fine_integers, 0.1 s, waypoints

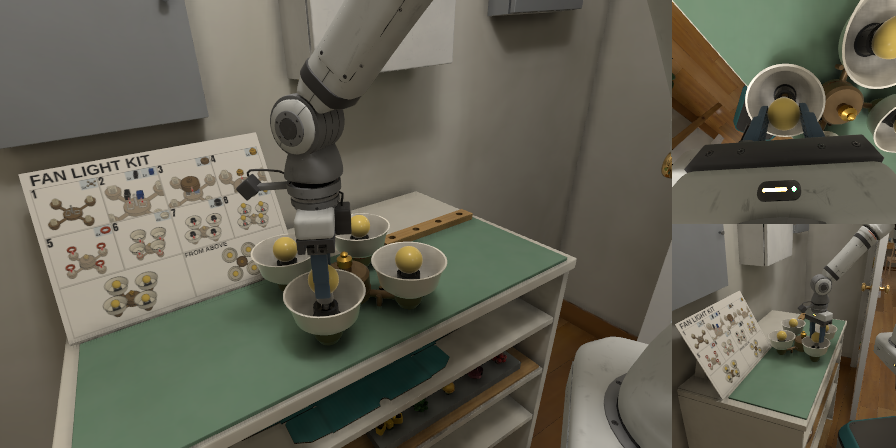R 492 1 120, 0 0 -100, 50 -86 0, 43. Base. Camera 216 378 429, 49 -76 -43, -85 -52 -7
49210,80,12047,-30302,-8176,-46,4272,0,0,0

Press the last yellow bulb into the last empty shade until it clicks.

49376,-54,11120,-30398,-8048,-61,3285,-36,-1,-11
